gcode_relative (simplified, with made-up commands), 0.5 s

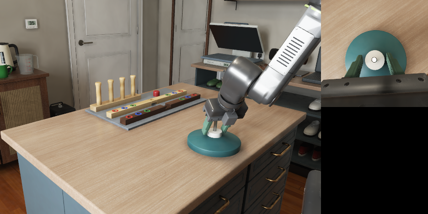R 436 -55 51, 36 -35 -87, -70 -71 0, 54. Base. Camera 205 718 397, 45 -83 -33, -87 -49 3

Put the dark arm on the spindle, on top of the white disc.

G91 G1 X59.1 Y-33.2 Z54.4 A0.5 B-0.1 C-12.4 S43.5
